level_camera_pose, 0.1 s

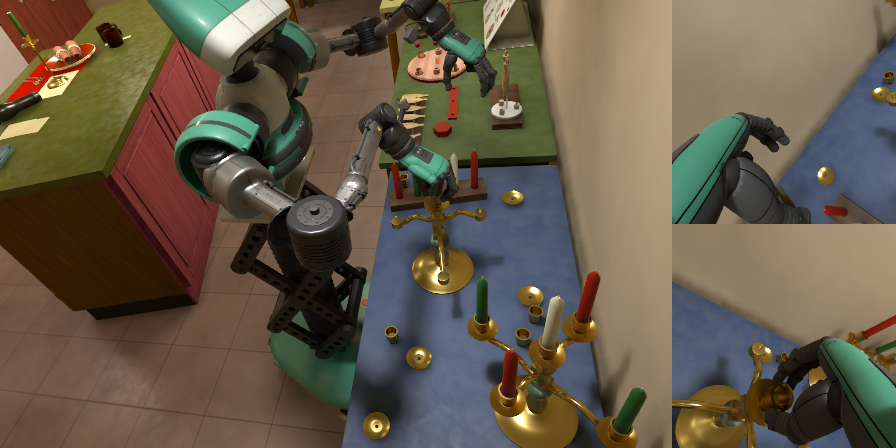R 67 738 790, -1 100 0, 90 0 -43, 27, tips 16 26 125, 24 67 125, 6 68 125, -10 42 56, -22 42 51. L 182 623 1012, 1 100 1, -85 0 53, 73, tips 14 -3 124, 24 -91 126, 6 -91 125, -10 -40 66, -22 -39 59. Base. Camera 1022, -15 70 70, 98 22 0
R517684447499600500590500457027t500500500i500500500m500500500r500500500l500500500 L545656503501600501415500553073t500500500i500500500m500500500r500500500l500500500 B500500500

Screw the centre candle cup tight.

R517685447499600500600501496034t499495500i500505500m500505500r500500501l500499501 Lt500501500i500499500
